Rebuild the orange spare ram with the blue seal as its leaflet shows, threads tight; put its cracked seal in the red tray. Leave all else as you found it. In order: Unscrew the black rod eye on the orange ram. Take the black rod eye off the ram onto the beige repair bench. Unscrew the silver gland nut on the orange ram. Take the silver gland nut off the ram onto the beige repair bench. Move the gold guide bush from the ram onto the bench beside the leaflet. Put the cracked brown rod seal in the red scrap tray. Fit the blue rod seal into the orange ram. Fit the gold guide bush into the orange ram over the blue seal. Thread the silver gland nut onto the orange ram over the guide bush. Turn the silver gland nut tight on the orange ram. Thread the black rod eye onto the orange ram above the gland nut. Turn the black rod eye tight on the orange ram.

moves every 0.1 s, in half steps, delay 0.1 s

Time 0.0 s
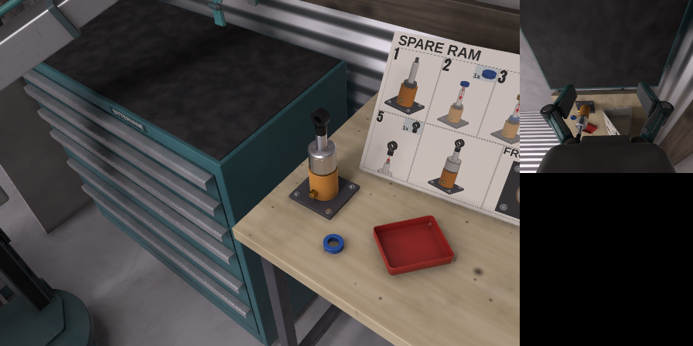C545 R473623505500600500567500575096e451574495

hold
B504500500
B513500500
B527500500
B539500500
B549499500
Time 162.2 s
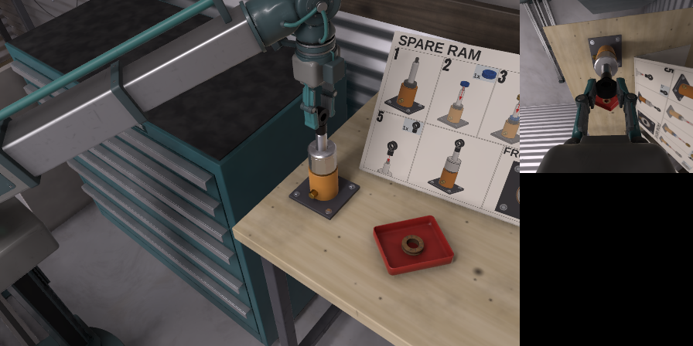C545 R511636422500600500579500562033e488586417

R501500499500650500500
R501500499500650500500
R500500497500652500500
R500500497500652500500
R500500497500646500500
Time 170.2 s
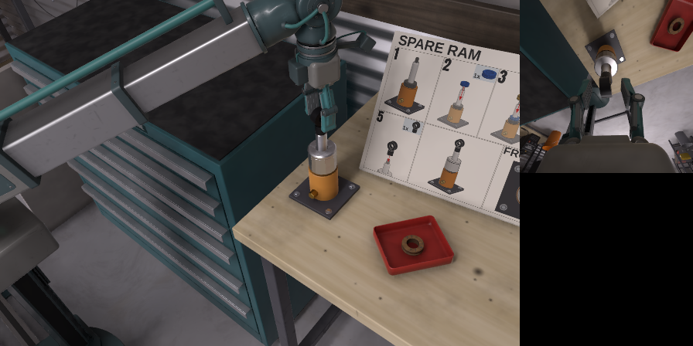C545 R511637422500600500540500408049e488587416

R500500500500454500500
R500500500500408500500
R500500500500374500500
R500500500500358500500
R500500500500352500500
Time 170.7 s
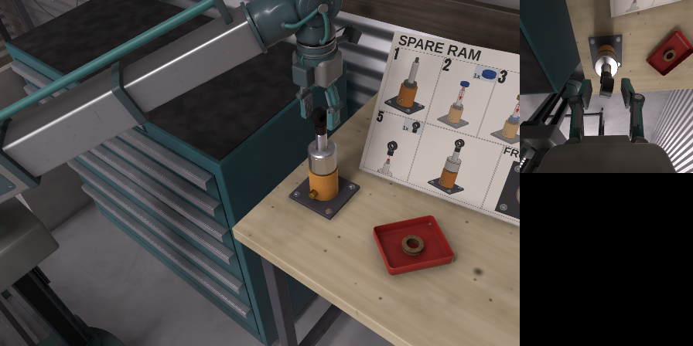C545 R511637422500600500578500438049e488587417

R500500500500350500500
R500500500500350500500
R500500500500350500500
R500500500500348500500
R500500500500348500500
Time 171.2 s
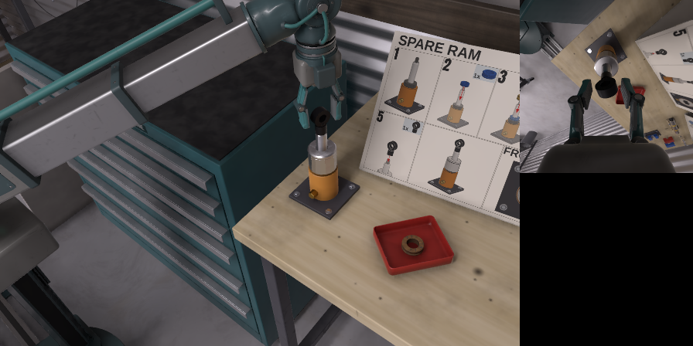C545 R511637422500600500593500536049e488587417

R500500500500348500500
R500500500500350500500
R500500500500350500500
R500500500500350500500
R500500500500348500500
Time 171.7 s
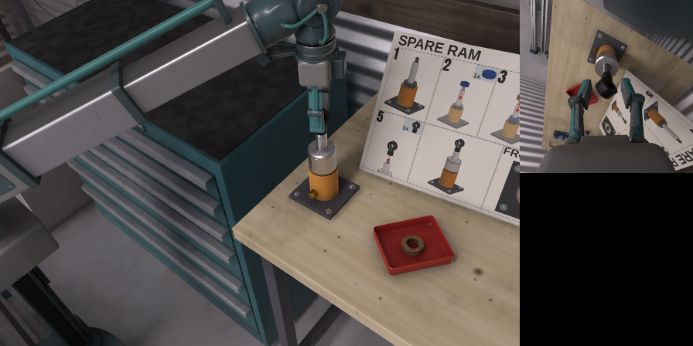C545 R511637422500600500516500599049e488587416

R500500500500348500500
R500500500500348500500
R500500500500350500500
R500500500500350500500
R500500500500350500500
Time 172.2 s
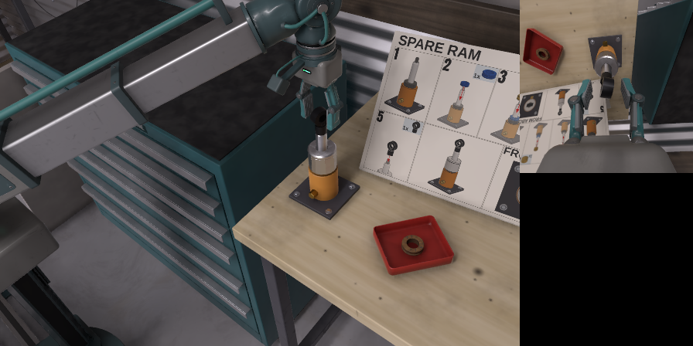C545 R511637422500600500422500563049e488587416

R500500500500348500500
R500500500500354500500
R500500500500384500500
R500500500500418500500
R500500500500454500500
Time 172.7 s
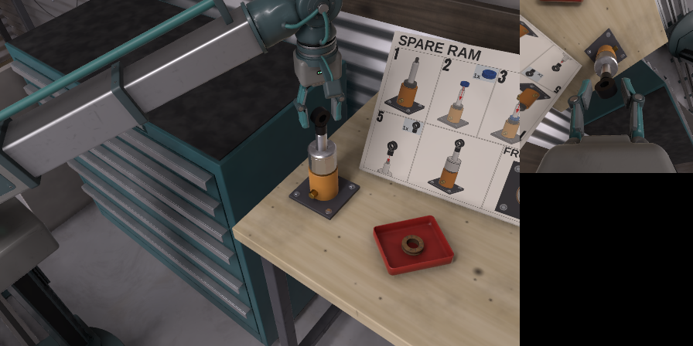C545 R511637422500600500404500473049e488587416

hold
hold
R500500500500498500460
R500500500500500500460
R501500501500500500460
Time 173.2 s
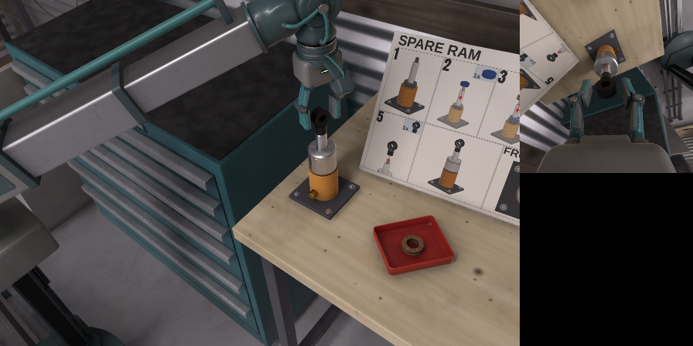C545 R511637422500600500408500460049e488587416

hold
R500500500500500500460
R500500500500500500490
R500500500500500500490
R500500500500500500490
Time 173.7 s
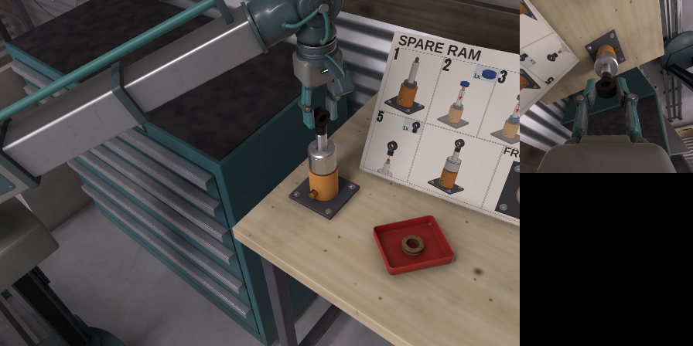C545 R511637422500600500408500460033e488587416

R500500500500500500490
R500500500500500500490
R500500500500500500490
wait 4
R500500500500546500500
R500500500499594499500
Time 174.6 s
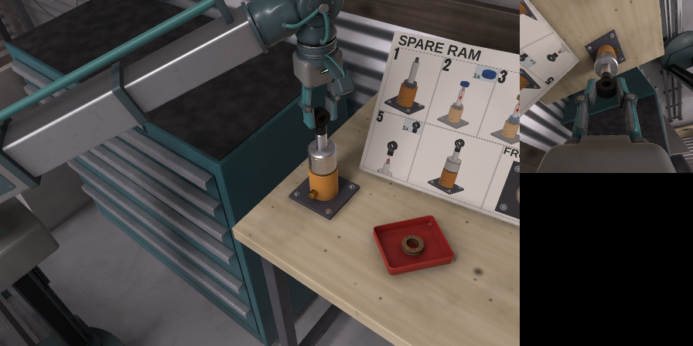C545 R511637422500600500408500461033e488587416

R500500500499630499500
R500500500500644500500
R500500500500648500500
R500500500500650500500
R500500500500650500500
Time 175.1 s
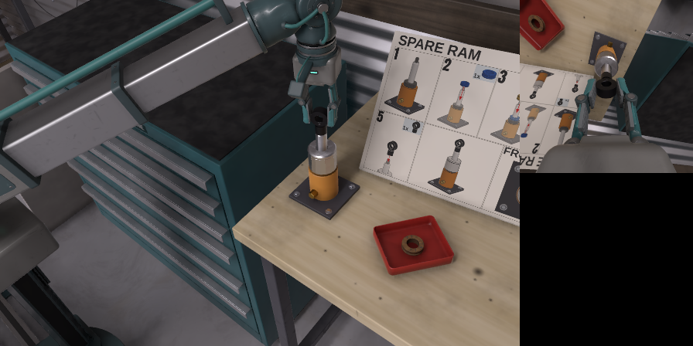C545 R511637422500600500412500547033e488587417

R500500500500652500500
R500500500500652500500
R500500500500652500500
R501500499500652500500
R501500499500652500500
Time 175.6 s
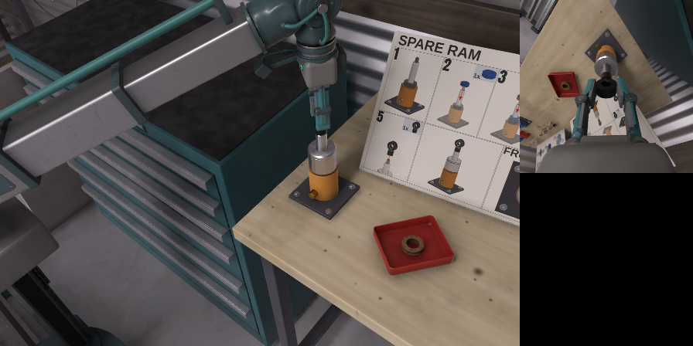C545 R511637422500600500496500600033e488587417

R501500499500652500500
R501500499500650500500
R501500499500650500500
R501500499500650500500
R501500499500652500500
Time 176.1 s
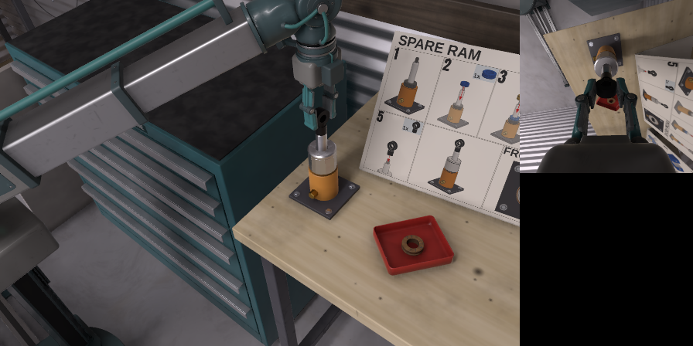C545 R511637422500600500584500554033e488587417

R501500499500652500500
R501500499500652500500
R501500499500652500500
R501500499500652500500
R501500499500646500500
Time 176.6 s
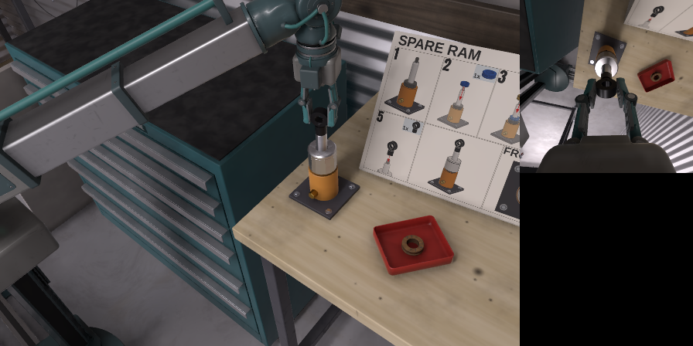C545 R511637422500600500589500453033e488587417

R501500499500616500500
R500500500500582500516
R500500500500546500500
hold
hold
